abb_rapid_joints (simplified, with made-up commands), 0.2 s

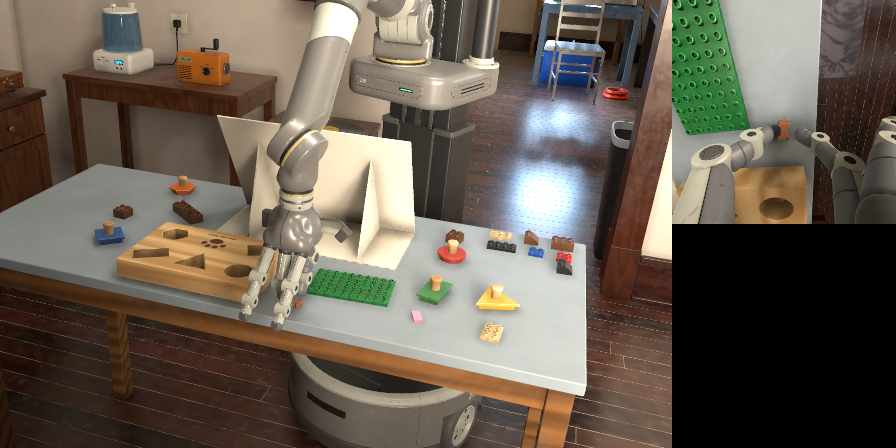R joints -19 66 1 72 -15 50 -8, 684 225 31, 0 0 -100, 96 27 -1, 28, tips 0 -27 175, 30 123 159, 0 24 178, -30 124 157. Torso joints 820. Camera 1524 977 677, -72 -57 -41, -64 77 5
MoveAbsJ [-18.9,65.6,1.4,71.6,-15.2,50.2,-7.6], v10, fine, tool0;
g_MoveTo 27.7;
Set_thumb [0.0,-26.6,175.5];
Set_index [30.3,122.9,158.7];
Set_middle [0.0,24.4,178.3];
Set_ring [-30.3,124.4,157.1];
Set_torso [819.6];

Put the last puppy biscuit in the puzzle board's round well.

MoveAbsJ [-18.9,66.4,1.5,71.2,-15.1,49.4,-7.4], v40, fine, tool0;
g_MoveTo 27.6;
Set_thumb [0.0,-26.1,175.4];
Set_index [30.3,125.9,156.4];
Set_middle [0.0,24.4,178.4];
Set_ring [-30.3,124.8,157.6];
